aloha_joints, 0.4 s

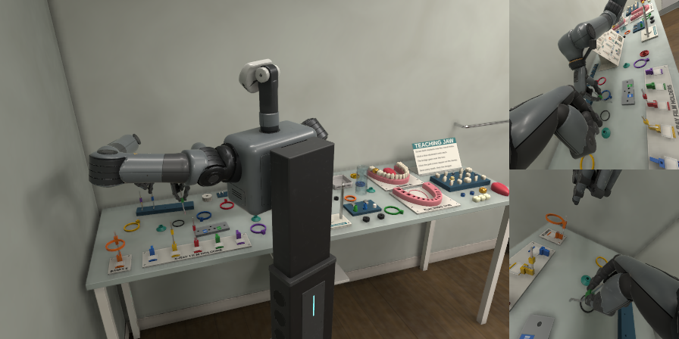R joints 49 17 -55 94 52 -67 16, 517 144 1001, -17 4 -99, 53 85 -5, 0, tips 18 36 123, 24 56 124, 6 45 63, -14 43 56. L joints 27 102 -29 120 127 -55 -49, 469 298 1107, -1 1 -100, -35 94 1, 0, tips 24 -43 81, 23 -47 124, 6 -44 75, -13 -40 67. Torso joints 767. Base. Camera -878 701 1754, 76 -52 -40, -58 -81 -4
[0.479, 1.782, -0.513, 2.095, 2.216, -0.956, -0.851, 0.00, 0.024, -0.043, 0.081, 0.023, -0.047, 0.124, 0.006, -0.044, 0.075, -0.013, -0.040, 0.067, 0.858, 0.304, -0.962, 1.638, 0.902, -1.172, 0.275, 0.00, 0.018, 0.036, 0.123, 0.024, 0.056, 0.124, 0.006, 0.045, 0.063, -0.014, 0.043, 0.056, 0.767, 0.000, 0.000, 0.000]

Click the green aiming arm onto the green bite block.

[0.479, 1.781, -0.513, 2.093, 2.215, -0.957, -0.852, 0.00, 0.024, -0.044, 0.080, 0.023, -0.048, 0.124, 0.006, -0.044, 0.075, -0.013, -0.040, 0.067, 0.856, 0.305, -0.962, 1.641, 0.900, -1.172, 0.276, 0.00, 0.024, 0.060, 0.113, 0.022, 0.034, 0.113, 0.006, 0.045, 0.063, -0.013, 0.043, 0.056, 0.767, -0.039, 0.004, -0.234]
